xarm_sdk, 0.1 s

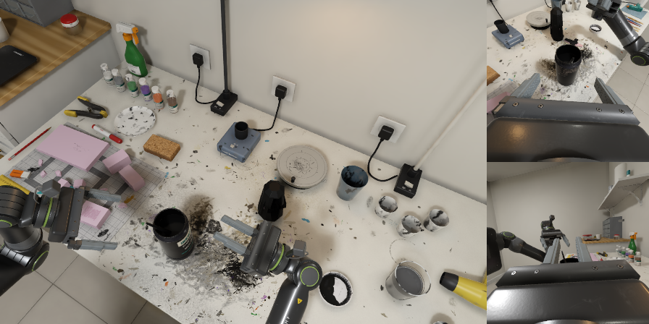R 624 -128 242, -14 92 37, 99 14 0, 30. L 526 112 205, 51 -64 -57, -79 -62 0, 110. Camera 398 -298 893, 50 28 -82, 50 -87 1
right.set_servo_cartesian([624.3, -128.1, 242.4, 0.4, -68.1, -82.1])
right.set_gripper_position(236)
left.set_servo_cartesian([525.6, 111.5, 204.7, 180.0, -55.0, -51.8])
left.set_gripper_position(847)

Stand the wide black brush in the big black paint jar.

finish()
